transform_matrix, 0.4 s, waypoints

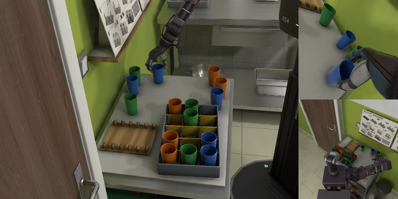R 464 -450 89, -1 0 -100, 99 -14 -1, 51, tips 13 5 105, 20 68 105, 6 71 105, -8 34 55, -18 33 50. Base. Camera 1060 858 934, -31 -75 -58, -90 43 -7
matrix: 0.139 0.990 -0.007 0.464 0.990 -0.139 0.002 -0.450 0.001 -0.007 -1.000 0.089; gripper: 0.051; thumb: 0.013 0.005 0.105; index: 0.020 0.068 0.105; middle: 0.006 0.071 0.105; ring: -0.008 0.034 0.055; little: -0.018 0.033 0.050
base: 0.000 0.000 0.000

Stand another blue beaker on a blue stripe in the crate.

matrix: 0.140 0.990 -0.006 0.464 0.990 -0.139 0.002 -0.450 0.001 -0.006 -1.000 0.090; gripper: 0.034; thumb: 0.013 0.014 0.105; index: 0.019 0.063 0.105; middle: 0.006 0.066 0.104; ring: -0.009 0.034 0.054; little: -0.018 0.033 0.049
